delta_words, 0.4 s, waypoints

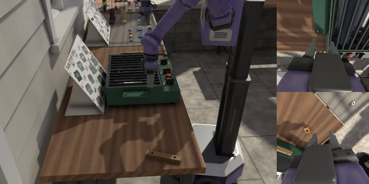R 38 617 1874, 0 100 0, 59 0 81, 42. L 45 653 1120, -1 100 1, 13 -1 99, 46. Base. Camera 814, -1 53 84, 100 2 0

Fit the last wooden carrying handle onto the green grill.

R right 0 L right 40 down 35 near 168 tipnear 1 cw 4 B500500500
